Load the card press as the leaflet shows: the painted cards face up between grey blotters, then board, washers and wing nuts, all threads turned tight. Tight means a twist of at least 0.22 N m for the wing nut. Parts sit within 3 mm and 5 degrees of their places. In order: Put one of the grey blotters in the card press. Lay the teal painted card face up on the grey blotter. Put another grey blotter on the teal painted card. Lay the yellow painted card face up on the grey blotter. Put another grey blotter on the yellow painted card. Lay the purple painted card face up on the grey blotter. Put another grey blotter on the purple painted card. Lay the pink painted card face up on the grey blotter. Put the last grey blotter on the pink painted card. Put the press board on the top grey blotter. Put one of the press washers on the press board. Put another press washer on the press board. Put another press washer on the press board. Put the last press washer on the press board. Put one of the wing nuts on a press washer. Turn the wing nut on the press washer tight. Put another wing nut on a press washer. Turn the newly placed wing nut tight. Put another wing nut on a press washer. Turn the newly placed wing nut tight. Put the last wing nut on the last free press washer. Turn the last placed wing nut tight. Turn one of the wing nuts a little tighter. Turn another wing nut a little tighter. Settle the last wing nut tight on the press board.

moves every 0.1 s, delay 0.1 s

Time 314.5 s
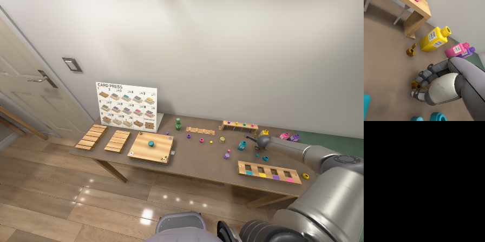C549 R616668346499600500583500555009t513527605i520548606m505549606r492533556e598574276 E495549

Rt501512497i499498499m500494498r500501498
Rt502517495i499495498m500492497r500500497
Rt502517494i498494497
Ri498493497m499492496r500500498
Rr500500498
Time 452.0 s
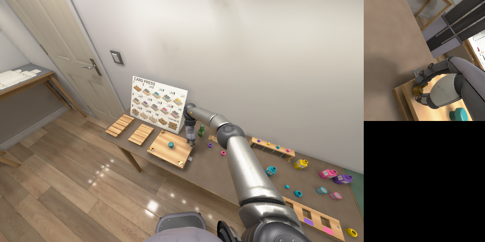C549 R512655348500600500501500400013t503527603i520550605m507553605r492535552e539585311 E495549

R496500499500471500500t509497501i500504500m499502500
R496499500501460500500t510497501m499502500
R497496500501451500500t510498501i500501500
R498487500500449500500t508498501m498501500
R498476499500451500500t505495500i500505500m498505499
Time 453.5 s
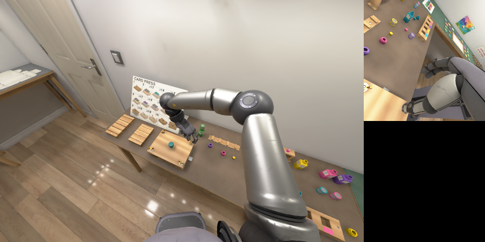C549 R505619334500600501579501438061t513502605i520575605m505576605r492534556e540549307 E495549

hold
hold
hold
hold
hold
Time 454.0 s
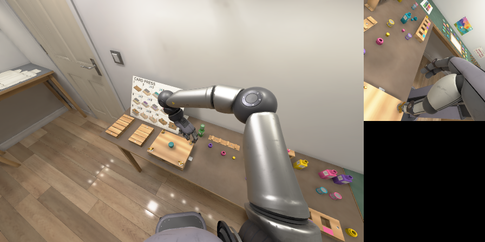C549 R504616333500600500579500438061t513502605i520575605m505576605r492534556e540547307 E495549

hold
hold
hold
hold
hold
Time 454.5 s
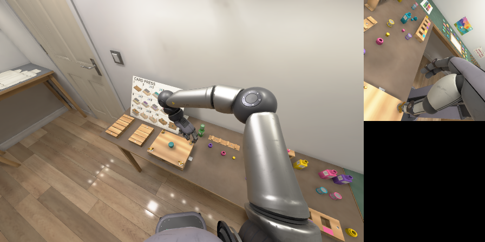C549 R504616333500600500579500438061t513502605i520575605m505576605r492534556e540547307 E495549

done
